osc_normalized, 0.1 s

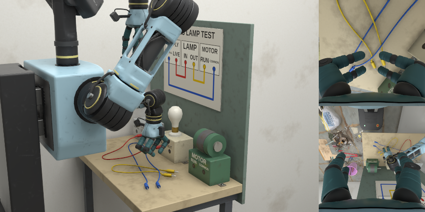R 285 15 477, 0 0 -100, 0 100 0, 112, tips 19 -66 131, 19 66 131, -19 66 131, -19 -66 131. L 410 157 68, -2 2 -100, 94 35 -2, 24, tips 19 20 109, 19 -20 109, -19 -20 109, -19 20 109. Base. Camera -307 -1123 635, 49 84 -25, 86 -50 0

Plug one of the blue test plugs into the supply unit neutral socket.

[0.000, 0.000, 0.000, 0.000, 0.000, 0.000, -1.00, 0.000, 0.000, 0.000, 0.000, 0.000, 0.000, 0.000, 0.000, 0.000, 0.000, 0.000, 0.000, -0.034, -0.095, -0.010, -0.011, -0.013, -0.175, 0.57, 0.000, 0.000, 0.000, 0.000, 0.000, 0.000, 0.000, 0.000, 0.000, 0.000, 0.000, 0.000, 0.000, 0.000, 0.000]
